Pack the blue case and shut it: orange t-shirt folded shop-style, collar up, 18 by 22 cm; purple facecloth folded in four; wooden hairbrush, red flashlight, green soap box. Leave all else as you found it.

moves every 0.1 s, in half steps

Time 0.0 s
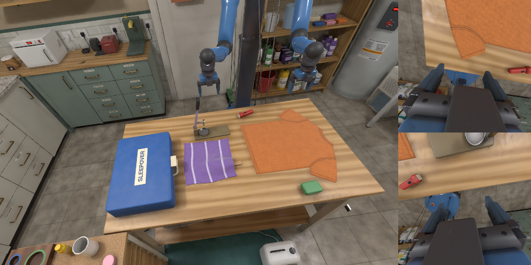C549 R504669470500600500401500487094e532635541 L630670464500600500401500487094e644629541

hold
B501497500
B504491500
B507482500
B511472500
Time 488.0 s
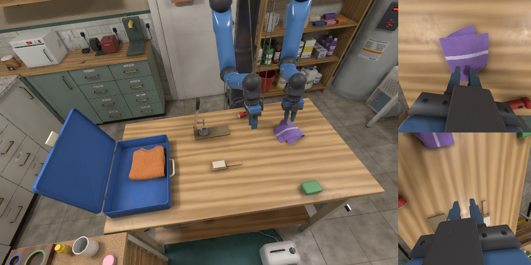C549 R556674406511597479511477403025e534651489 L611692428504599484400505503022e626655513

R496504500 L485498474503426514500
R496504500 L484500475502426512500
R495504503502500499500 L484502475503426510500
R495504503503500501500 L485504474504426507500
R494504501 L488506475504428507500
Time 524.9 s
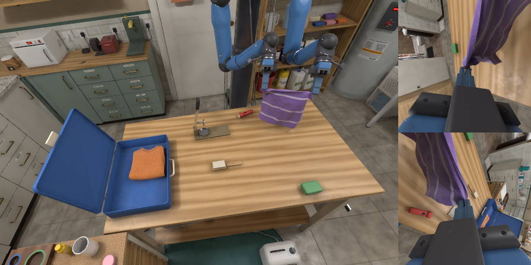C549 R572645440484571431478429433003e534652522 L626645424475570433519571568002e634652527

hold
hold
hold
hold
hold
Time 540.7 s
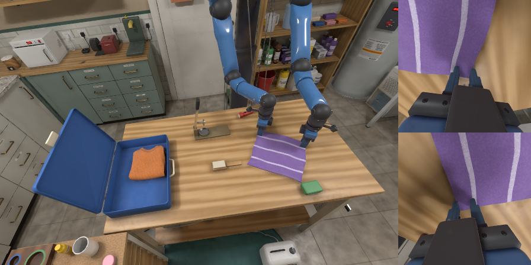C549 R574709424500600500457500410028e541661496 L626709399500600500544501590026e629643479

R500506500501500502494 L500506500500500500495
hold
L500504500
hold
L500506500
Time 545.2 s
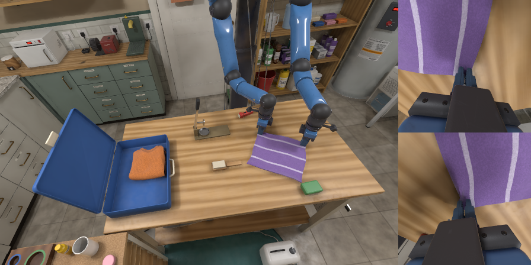C549 R574709424500600500457500410008e541660495 L626709399500600499544501590007e629643479

hold
hold
L500508500
hold
L500506500
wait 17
L500508500
hold
L500506500
hold
hold
hold
hold
R498508501501500502497 L500506500502500499497
hold
hold
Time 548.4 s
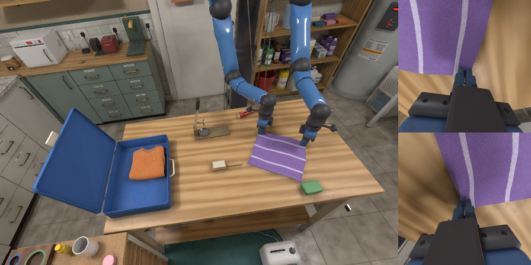C549 R574709424500600500457500410006e541660495 L626709399501600500544500590007e629643479

L500506500501500502500
R499508503500500500497
hold
R498508501503500501500
hold
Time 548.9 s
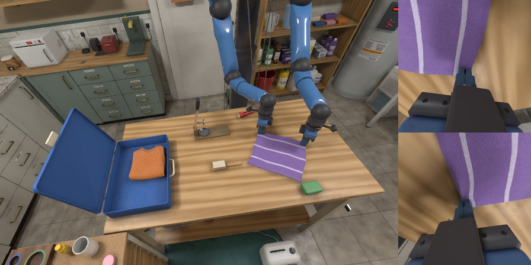C549 R574709424500600499457500410003e541660496 L625709399500600500544500590004e629643479

hold
L500506500500500500497
hold
hold
R484490509488500502500 L486490508491498505500
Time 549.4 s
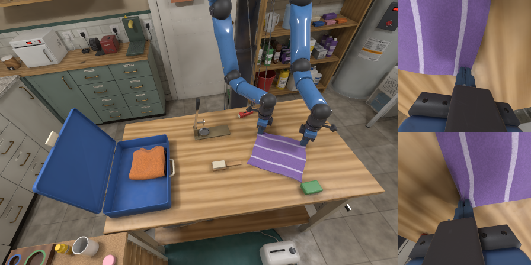C549 R574709424500600500457500410003e541660495 L625709399500600499544501590003e629643479

R471472518477498504500 L473472517481498511500
R472462523475498505500 L473460525476498511500
R478462526475498505500 L480460530478498510500
R488468527477498504500 L490468531480498509500
R498474529479498503500 L500474532482496508500
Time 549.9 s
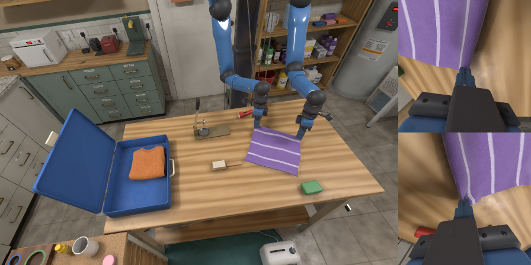C549 R568700430497597478459479411003e535666511 L620700406491598480541521589003e630656496

R506478531480498502500 L508478535484496509500
R511480533483498503500 L514478538484498509500
R515482535483498503500 L518480540483498507500
R518482540483498503500 L520482544485496506500
R520484539485498502500 L522482543487496505500
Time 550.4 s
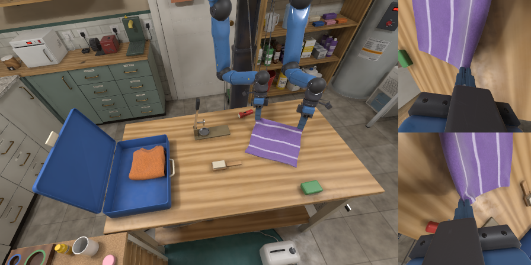C549 R572695439496592461461463416002e530668523 L624695417485593466536537585003e632664513

R519486538485498502500 L521484541489498504500
R518488536487498501500 L520490539489500504500
R518490536488498500500 L518492536489500504500
R515490535489500501500 L517490534490500503500
R513492536489500501500 L515490535490500503500
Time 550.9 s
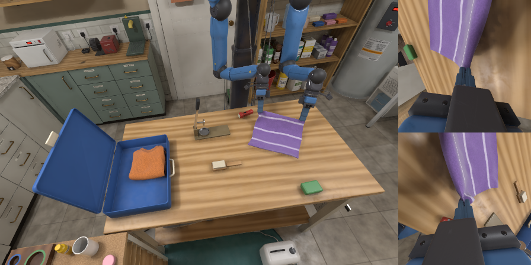C549 R577691449496587450462452421002e524668530 L629691428482588456534548581003e633667528

R512492534491500500500 L514492533491500505500
R512492534491500500500 L514494533493498504500
R514492533491500500500 L514494533492498502500
R513496532491500500500 L514494533492500502500
R513496532493500499500 L515496531495500503500
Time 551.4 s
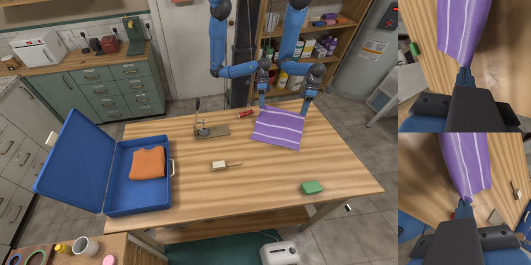C549 R581689459495582443463445425002e520668532 L633689437479584449532555577003e633668541

R512496530493500499500 L513498527495500503500
R506498519 L507498517
hold
hold
hold
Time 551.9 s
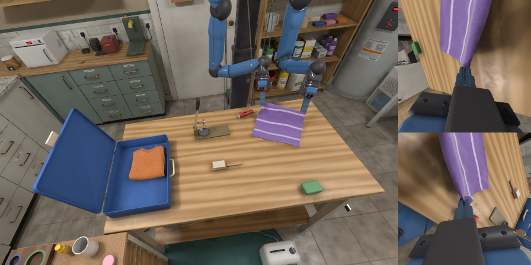C549 R583689463496580440462443427002e518668533 L634689441478582447531557576003e632668545

hold
R493498488503500501500 L496498489501500497500
R488496475507500501500 L489496476505500497500
R486496471507500501500 L486496471507500496500
R488496470507500501500 L488498470507500496500
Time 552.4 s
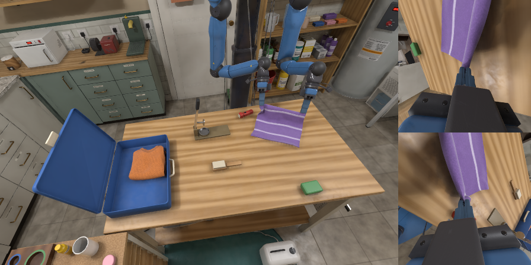C549 R581688459496582444463446424002e520668532 L632688437479584450532554578003e633668539

R488496470509500500500 L488498470507500496500
R486498471509500500500 L489498472507500496500
R487498473507500501500 L487498473507500496500
R487498473510500501500 L487500473507500496500
R486502471512500500500 L489502472509500495500
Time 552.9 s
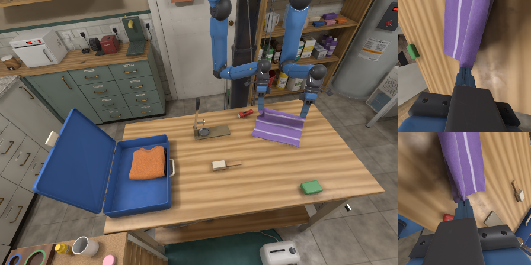C549 R577688450496587451463453420002e525668529 L629688429482588456534547581003e633667528

R486506471512500500500 L490504469510500497500
R486508471510500501500 L488508470510500497500
R488510470512500500500 L489512472510500494500
R487514473513500499500 L489514472510498494500
R488516475513500499500 L489514472510498494500
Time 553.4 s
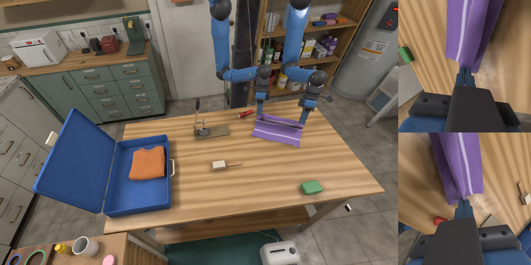C549 R574691442496592462463463415002e530668523 L625691421486593465536538586003e633664516

R490516474512502500500 L490516474510500494500
R488516475513502499500 L490516474511500496500
R488518475513500499500 L490520474513500495500
R488522475516500500500 L491522475512500493500
R489526476516500500500 L491524475512500493500
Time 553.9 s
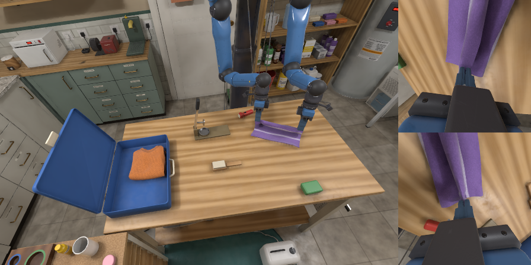C549 R571696435497597474462475411002e534667514 L622696413490597476537526589002e631660504

R490526478515500498500 L492524477513500495500
R491524480513500499500 L493524479513500495500
R492524482513500499500 L492524482510500494500
R491522484512500500500 L493522483510500494500
R493522488512500500500 L495520487509500495500
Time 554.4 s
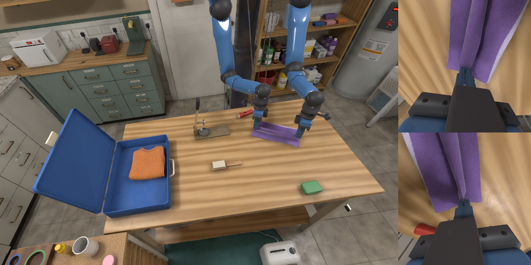C549 R568703429497599487462487408002e536665506 L620703408495599488538513591002e629654494

R494520490509500500500 L496520489509500495500
R495518491509500500500 L497520490507500496500
R497512495 L499510494503500498500
hold
hold
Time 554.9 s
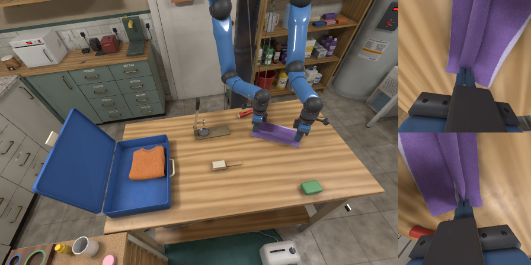C549 R567707427498600494462493408002e537663502 L619707406497600493539507592002e628651489

hold
R500492504497500502500 L502492503497500502500
R502480508489500501500 L505480509492498502500
R502476512488500502500 L506476515490498503500
R504476516489500501500 L508476518490498503500
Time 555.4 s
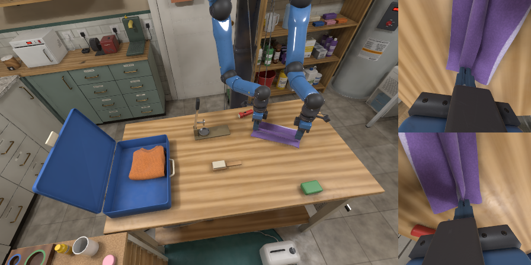C549 R568704428497599487462487408002e536665506 L620704407496599488538513592002e629654493

R505478518488498500500 L509478520490498503500
R508480518488498500500 L509478520491498505500
R507482521489498501500 L510480522490498506500
R508480523488498502500 L512482525489498504500
R511482528487500501500 L514482533489498504500
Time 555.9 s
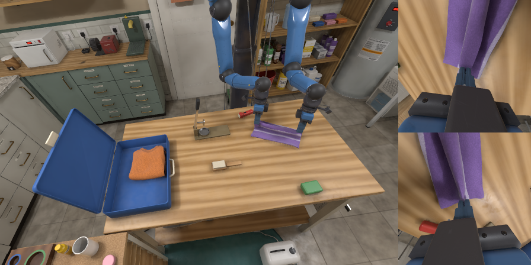C549 R570698434497597476464477410002e534666513 L622698413492597479535523591002e631660503

R511484533487500501500 L516482537489498504500
R510486531489498501500 L514486533490498503500
R507490521494498501500 L511490524494500501500
R503500505 L504498507
R496508493503500501500 L500506491502498499500
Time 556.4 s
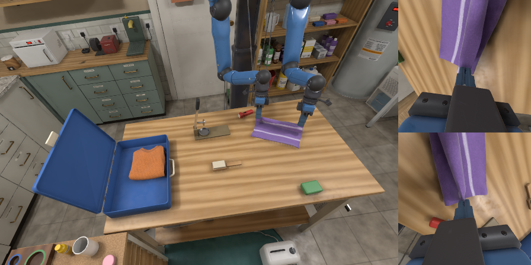C549 R573695440497595469465470411002e532668520 L625695420489595472534530589002e632663513

R492514482507500501500 L495514482505498497500
R490518478508500502500 L493518479508500498500
R490520478508500502500 L493518479506500499500
R491518480507500501500 L493518479505500497500
R491518484507500501500 L493518483504500495500
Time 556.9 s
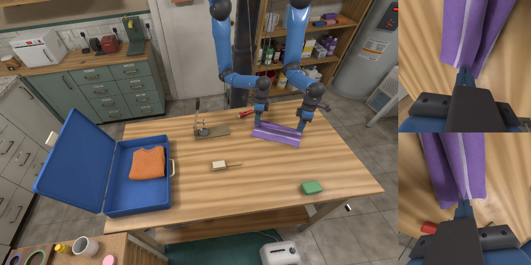C549 R570700435496597476465476409002e534667515 L623700415491597478534524591002e631661506

R491518484 L494516485503500498500
R494518485504500500500 L494518485503500498500
R493516488 L495516487
R495510491503500501500 L498510492
hold
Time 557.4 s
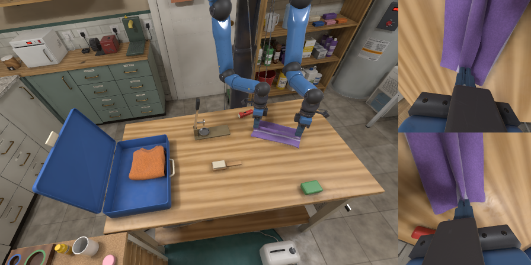C549 R569704431496598479465479409002e535666512 L621704411493598481535520592002e630659502

hold
hold
R496500497500502500500 L502498503501500502500
R497502495 L504498507501502502500
R497502495498504501500 L505498509501504502500
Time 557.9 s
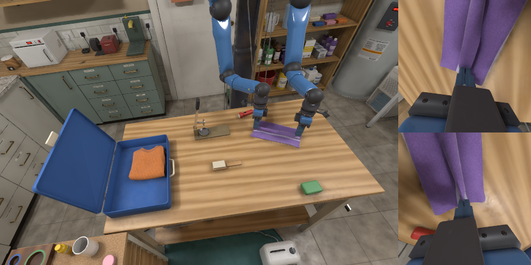C549 R569704430496598480464480409002e535666511 L622704412492598481535521591002e630659502

R497500495498504501510 L504498507502504503510
R498498497500502500504 L503498505502502503504
R498498497500502500508 L502498503501502502507
hold
R499500498 L499500498
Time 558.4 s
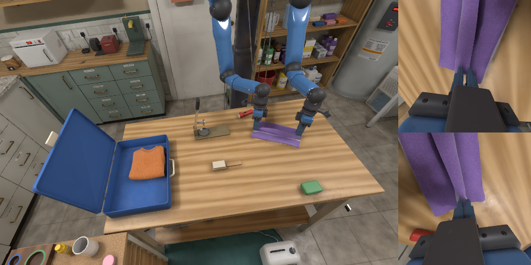C549 R568705429495598479462479410011e535666510 L622704413489598482537521591004e631659502

hold
hold
hold
R500500500500500500506 L500500500500500500507
hold
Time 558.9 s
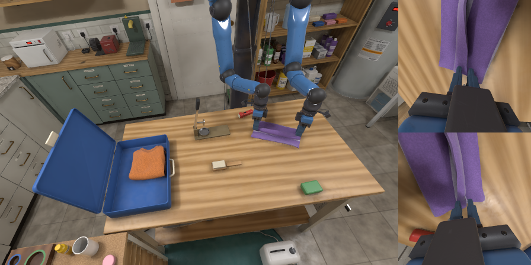C549 R568705429495598479462479410016e535666510 L622704413489598482537520591016e631659502

R499498498500500500504 L499498498500500500504
R498498497 L497498495
R496500493503500501500 L495498491502500499500
R494498485 L492498482
R492496477503500498500 L490496474503500498500
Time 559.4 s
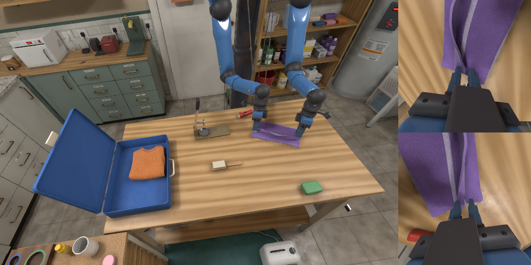C549 R567704427495598480462480410020e536665508 L621703410489598483537520591020e631657499

R489494476 L488494470
R489492476503500498504 L489490472502500499504
R492482482 L490482478502500499500
R492472486500500500506 L493474483502500499506
R492460486 L497464486500500500500
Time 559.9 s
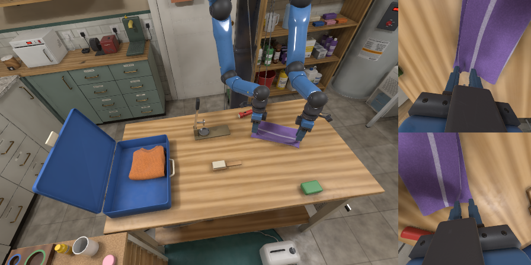C549 R565700421496598483462482409023e537664503 L618700403491599486537517591026e629652491

R491456489 L498460488
R494470494 L499474494
R499490498
hold
hold
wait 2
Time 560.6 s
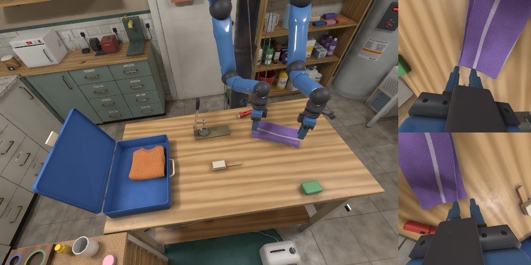C549 R564694420496598482462482409026e537663500 L618694402490598485537517591026e629651489

hold
R505514509506500499492 L501498513503490501500
R511526519511500499485 L502498524505482504500
R510528522512500498500 L503500526505478504500
R508528518512500498481 L503500526505478504503
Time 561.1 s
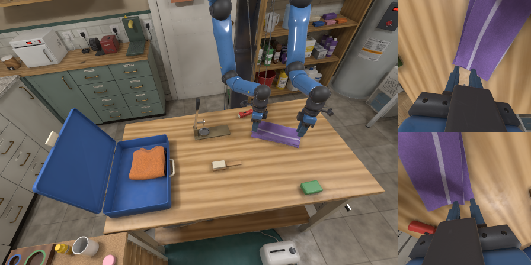C549 R565700423497599490461490408022e537663500 L619694406490599487524515596026e629653491

R506526515512500498500 L501500527505478504500
R506524510512500498500 L501500527505478504500
R503522505508500498500 L501500527505478504500
R502518503505500497500 L502500524505480504500
R500516504503500498500 L503500526506480503500
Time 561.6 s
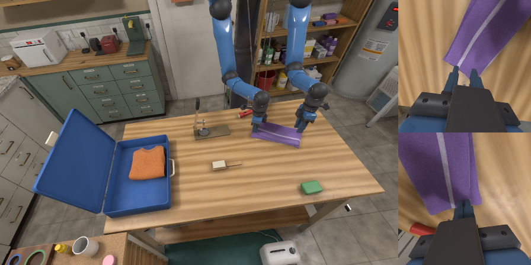C549 R566706425499600499461499408005e537662499 L619694413488599489503511599029e630656497

R499514503503500498500 L502498524505480504500
R500508500 L502500515504486503500
R500502500500500500497
R500500500 L500500500
hold
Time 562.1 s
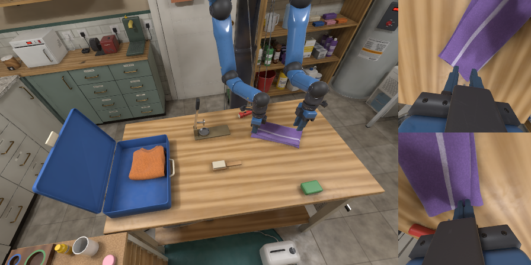C549 R566708426500600500461500408005e537662499 L619694416488599490495509599029e630657499

R500500500500500500509
hold
hold
hold
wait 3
R500502500
